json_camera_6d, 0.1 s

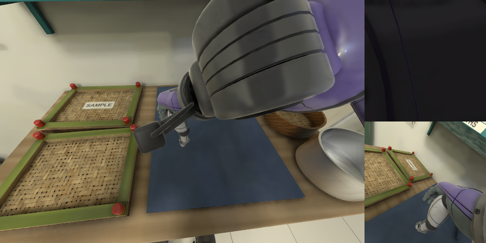R -18 19 290, 0 64 77, -50 -66 56, 60, tips 15 9 124, 24 84 125, 6 84 125, -10 40 66. L -537 168 113, 24 42 88, -65 74 -17, 92, tips 15 7 125, 21 -100 126, 4 -100 125, -12 -101 122. Base. Head -5 50. Camera 385, 0 -64 -77
{"right": {"position": [-0.018, 0.019, 0.290], "rotation": [-0.865, 0.384, -0.322, -0.501, -0.663, 0.556], "gripper": 0.060, "thumb": [0.015, 0.009, 0.124], "index": [0.024, 0.084, 0.125], "middle": [0.006, 0.084, 0.125], "ring": [-0.010, 0.040, 0.066]}, "left": {"position": [-0.537, 0.168, 0.113], "rotation": [0.720, 0.532, -0.446, -0.652, 0.738, -0.174], "gripper": 0.092, "thumb": [0.015, 0.007, 0.125], "index": [0.021, -0.100, 0.126], "middle": [0.004, -0.100, 0.125], "ring": [-0.012, -0.101, 0.122]}, "base": [0.000, 0.000, 0.000], "head": [-0.086, 0.871]}

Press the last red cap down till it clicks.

{"done": true}
